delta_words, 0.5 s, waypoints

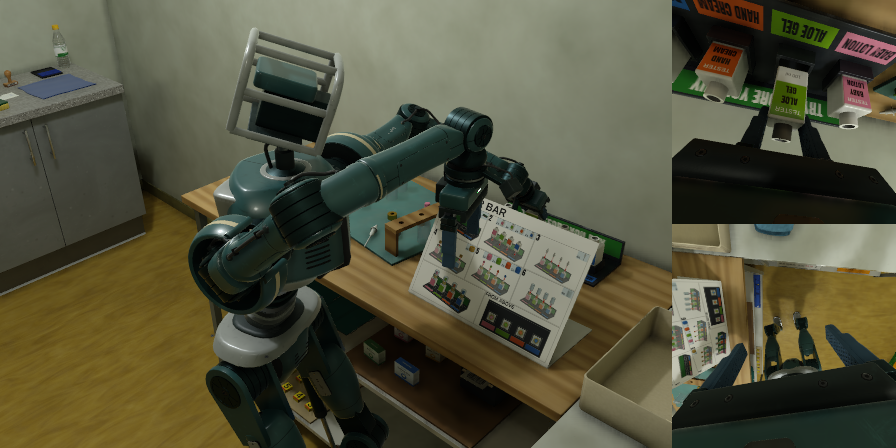R 190 627 1005, 0 100 0, -48 0 -88, 110. L 523 961 1688, 47 76 44, -69 0 73, 41. Base. Camera 1073, -2 50 87, 100 4 0

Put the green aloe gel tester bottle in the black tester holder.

R right 0 L right 1 down 14 away 1 tipaway 0 close 10
